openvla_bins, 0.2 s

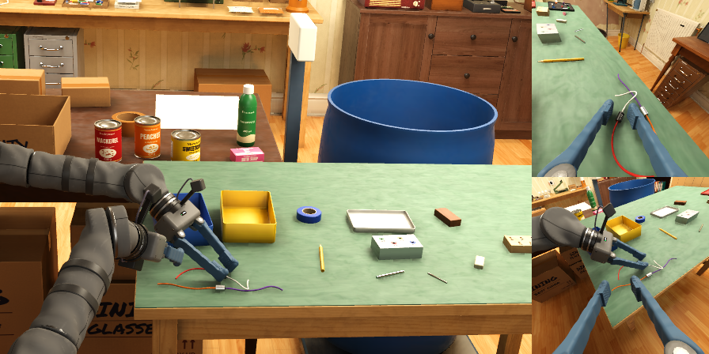R -194 146 1521, 24 22 95, 94 18 -28, 40. L -84 188 1650, 71 70 -9, -43 33 -84, 28. Camera 846, 6 -92 -39

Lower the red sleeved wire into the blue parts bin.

128 128 128 128 128 128 82 128 129 128 128 128 128 57
